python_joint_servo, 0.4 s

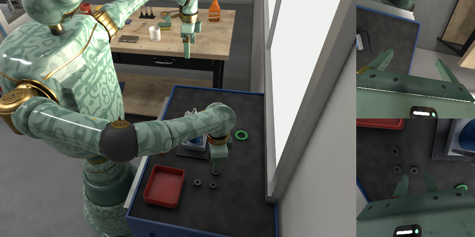R joints 100 18 -113 71 -102 86 10, 547 -115 68, 0 0 -100, -27 96 0, 40. L joints 123 70 -106 119 144 -118 87, 376 333 222, 0 0 -100, 0 100 0, 110. Torso joints 418. Base. Camera 575 -636 795, -19 68 -71, 97 22 -5
right.servo_j([1.737, 0.306, -1.969, 1.238, -1.781, 1.493, 0.175])
right.gripper.move(0.040)
left.servo_j([2.141, 1.225, -1.845, 2.072, 2.506, -2.054, 1.527])
left.gripper.move(0.110)
torso.move(0.418)
base.move(0.000, 0.000, 0.000)

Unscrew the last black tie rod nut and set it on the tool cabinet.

right.servo_j([1.828, 0.294, -1.890, 1.323, -1.805, 1.636, 1.171])
right.gripper.move(0.030)
